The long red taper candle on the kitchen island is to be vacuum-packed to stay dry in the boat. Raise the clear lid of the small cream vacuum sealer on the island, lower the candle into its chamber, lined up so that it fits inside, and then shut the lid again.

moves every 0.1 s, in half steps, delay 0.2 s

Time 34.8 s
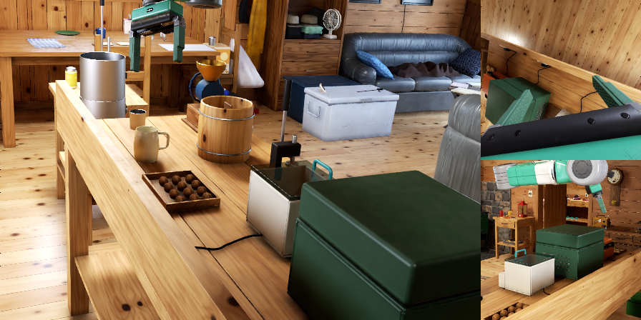C521 R456570564506587451419533549110e474537674

hold
B501500499
B504500497
B509500494
B514500490
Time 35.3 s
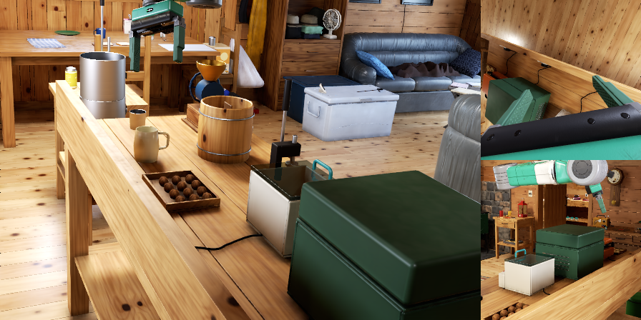C521 R456570564506587451419533549110e474537674

B519500487
B523500484
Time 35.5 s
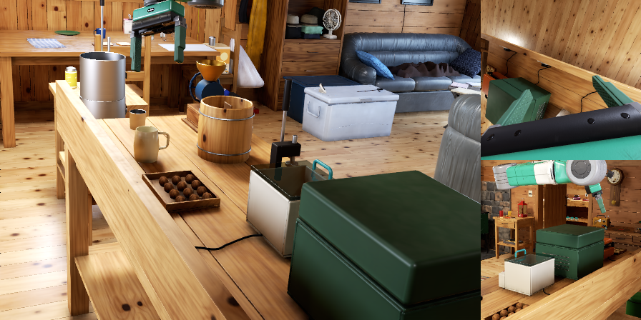C521 R457570564506587451419533549110e476537674

B528501481
B532501477
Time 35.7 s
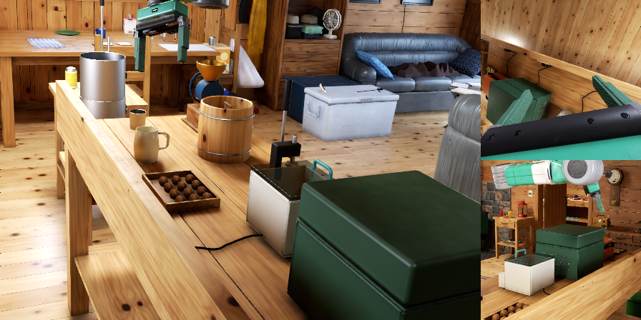C521 R459570564505587451420533551110e480537674

B536501474
B540503472
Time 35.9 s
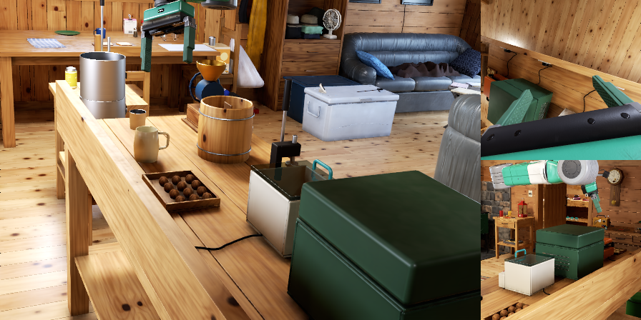C521 R462570565504587451422533553110e487537675

B544504470
B549505467
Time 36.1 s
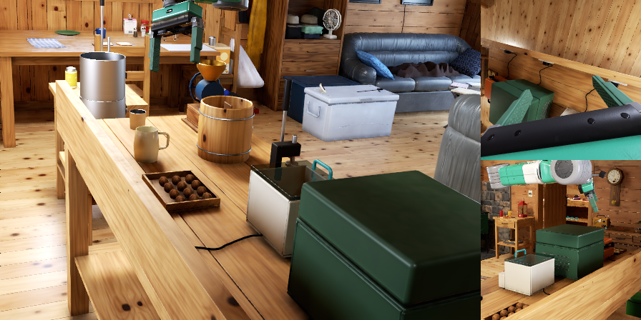C521 R467570566502587451424533556110e495537675

B553507464
B556509463
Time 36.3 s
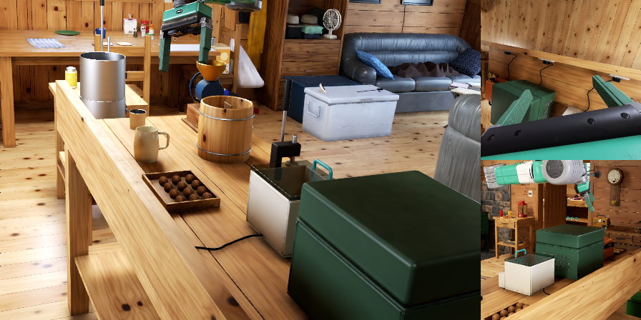C521 R472570568500587451426533559110e505537675

B559511461
B562513459
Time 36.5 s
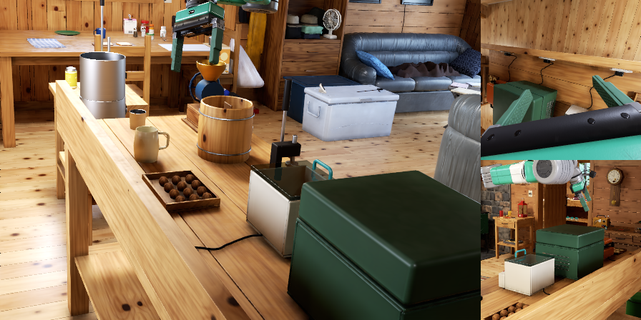C521 R478570570497587451430533563110e516537675

B566515456
B567518456
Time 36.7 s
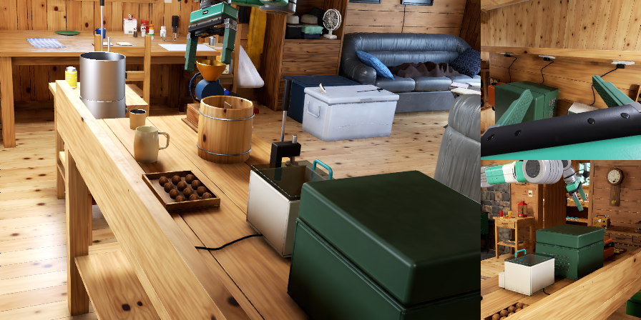C521 R485570573494587451433533567110e529537676

B568522454
B569525454
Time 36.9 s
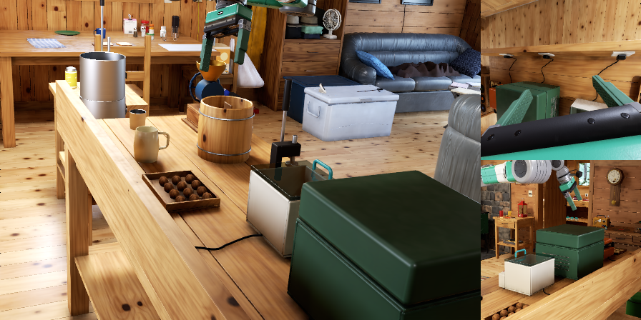C521 R492570576491587452438533571110e543537676

B570527453
B571530452
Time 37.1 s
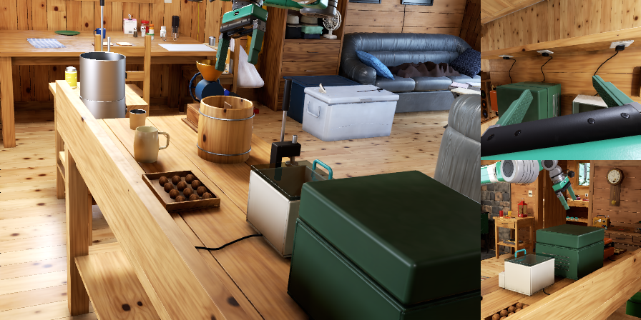C521 R500570581488587452443533575110e558537677

B570532451
B568535452
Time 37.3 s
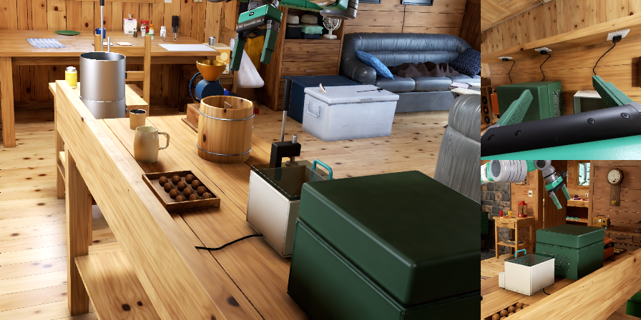C521 R509570586485587453448533579110e573537677

B566538452
B565539453
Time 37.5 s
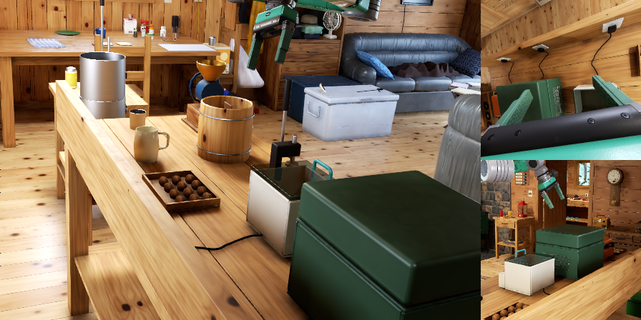C521 R517570591482587455454533582110e588537678

B562540453
B559542454
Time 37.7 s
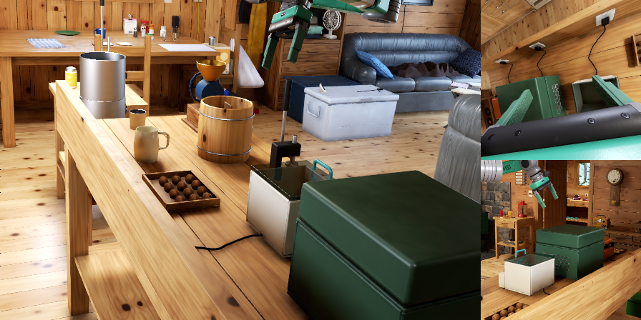C521 R526570597478587456460533585110e602537679

B556543455
B553544456
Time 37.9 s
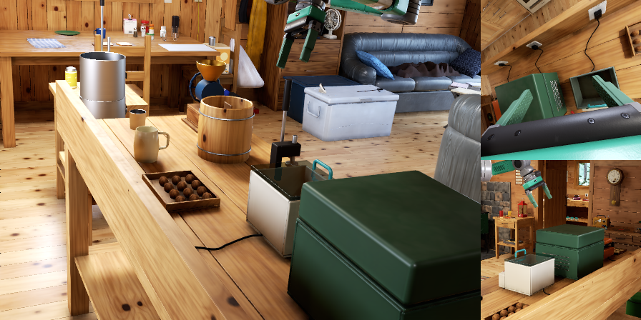C521 R534570603475587458466533588110e616537679

B549543458
B546542459
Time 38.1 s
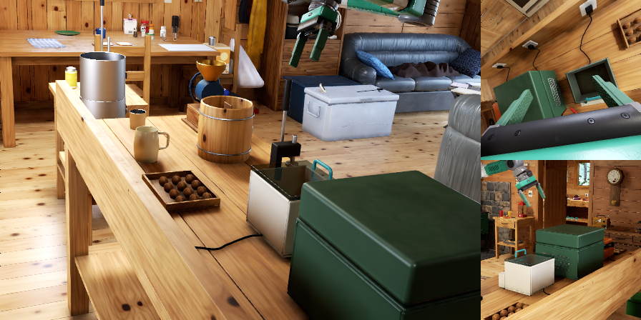C521 R541570609473587459472533590110e628537680

B542542461
B538541464
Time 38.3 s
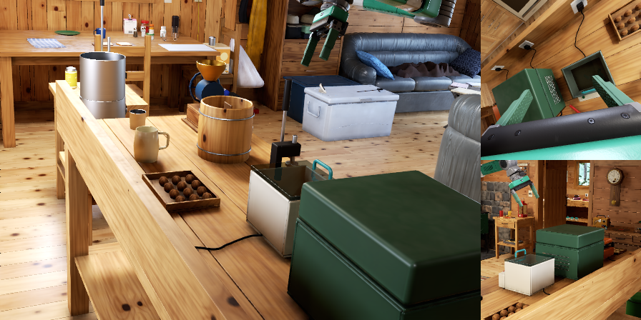C521 R548570615470587461477533592110e639537680

B534538466
B531536468
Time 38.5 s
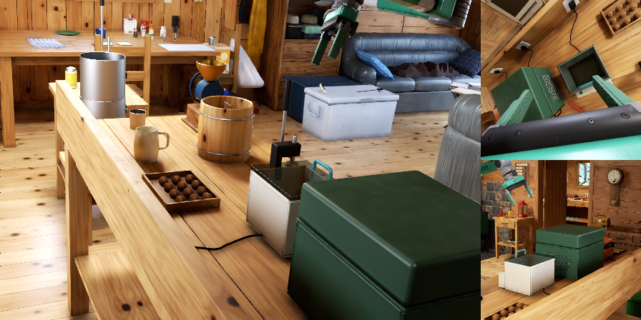C521 R555570621468587463483533593110e649537681

B527533471
B523530474
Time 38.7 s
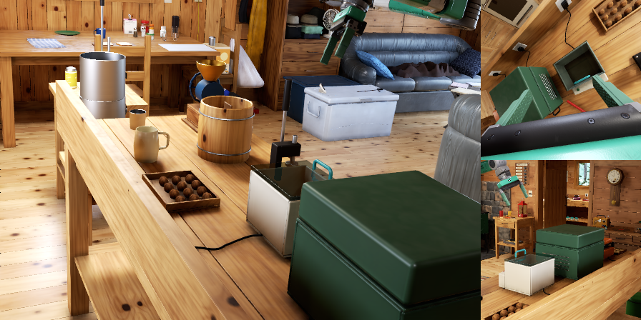C521 R560570627466587465488533594110e658537681

B520527476
B517524479
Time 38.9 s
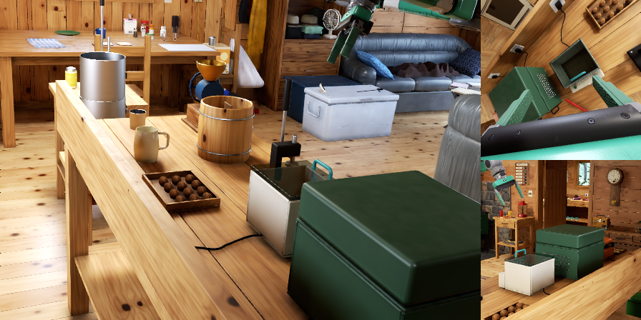C521 R565570631464587466492533594110e665537682

B514521482
B511517486
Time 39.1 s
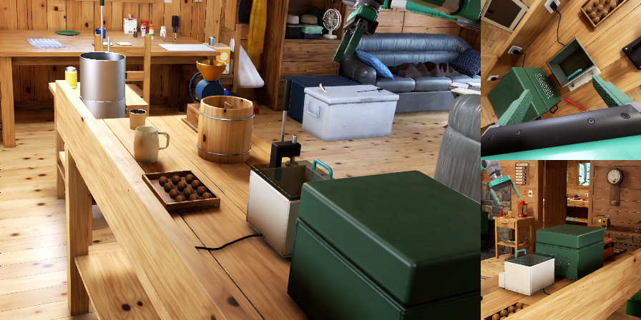C521 R568570635463587468495533594110e670537682

B509514489
B506510492
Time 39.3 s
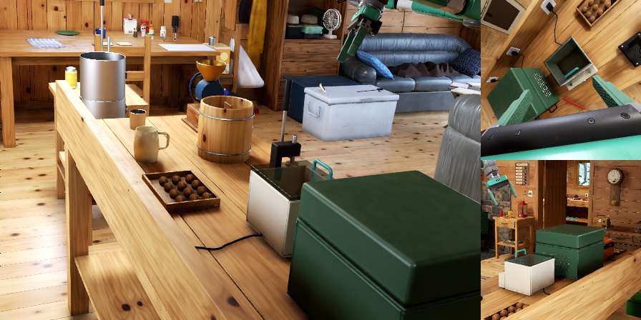C521 R571570638462587469498533594110e674537682

B504506495
hold
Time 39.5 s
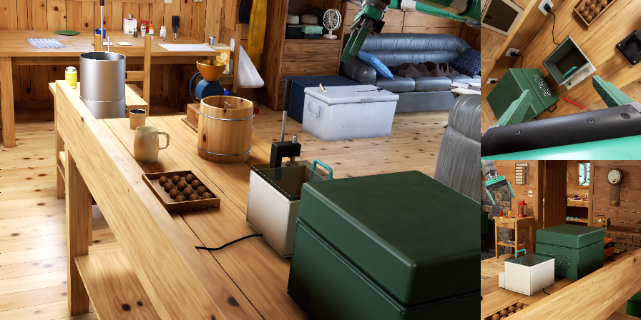C521 R573570640462587469499533594110e676537682

hold
hold
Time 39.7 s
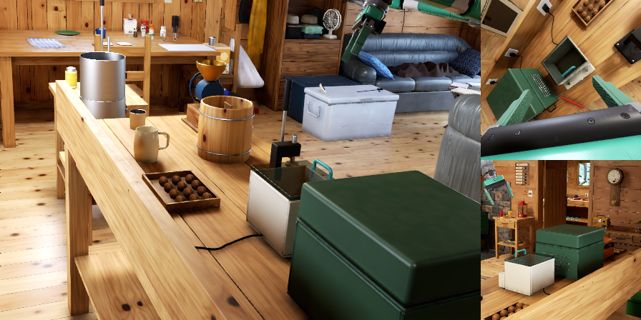C521 R573570641461587470500533594110e678537682

hold
hold
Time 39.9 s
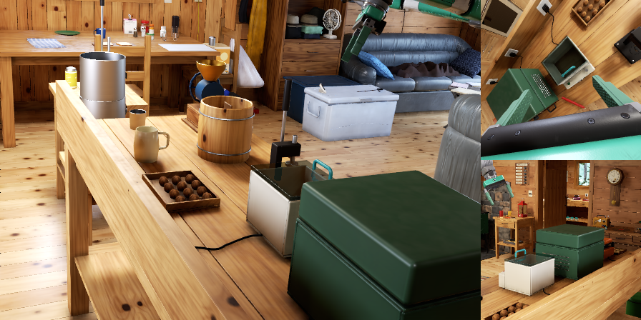C521 R574570641461587470500533594110e678537682

R500506500e500506500
R500522500e500522500
R500538500e500538500
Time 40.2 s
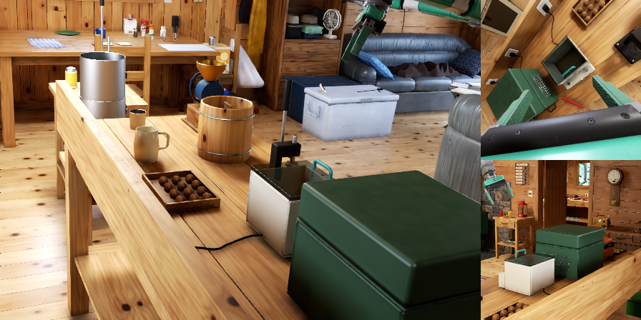C521 R574570641461587470500533594110e678537682

R500546500e500546500
R500546500e500546500
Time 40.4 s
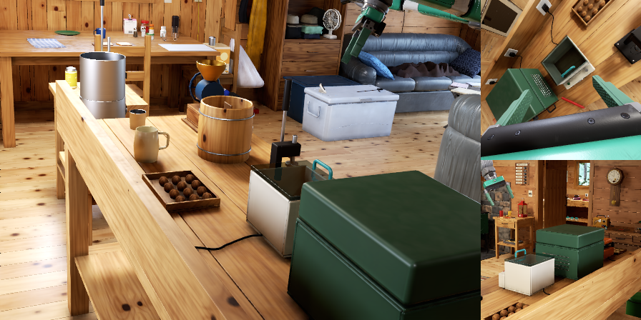C521 R574572641461587470500533594110e678539682

R500540500e500542500
R500524500e500526500
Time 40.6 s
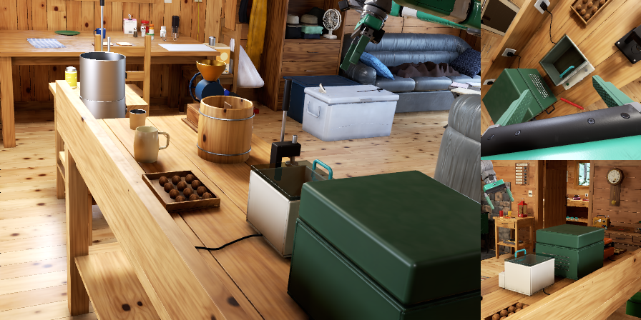C521 R574577641461587470500533594110e678543683

hold
hold
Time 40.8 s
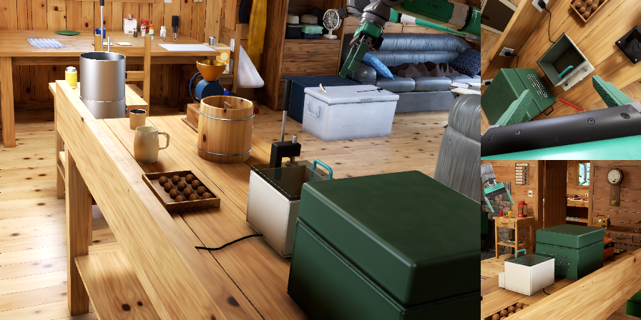C521 R574581641461587470500533594110e678548683

hold
hold
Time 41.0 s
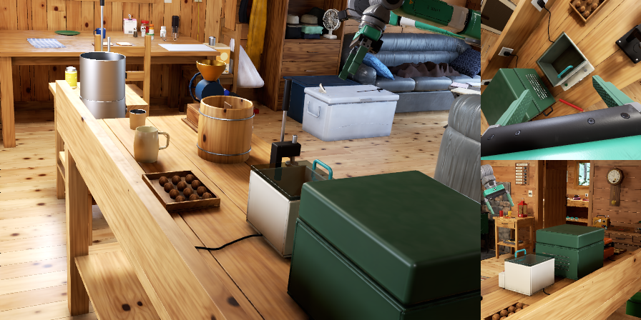C521 R574582641461587470500533594110e678549682

hold
R500502500502498499500
R496506500504494500500
R493512499507488501500
